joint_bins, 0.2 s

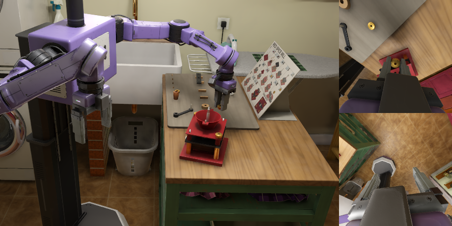R joints 147 96 61 122 -11 -157 110, 351 -413 309, 0 0 -100, -21 -98 0, 94. L joints 87 37 90 80 -57 -107 136, 583 191 147, -1 0 -100, 86 -51 -1, 26. Torso joints 822. Base. Camera 823 -1181 851, -28 83 -48, 94 34 4

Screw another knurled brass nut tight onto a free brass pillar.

128 128 128 129 129 128 129 255 136 106 124 104 138 124 172 0 128 128 128 128
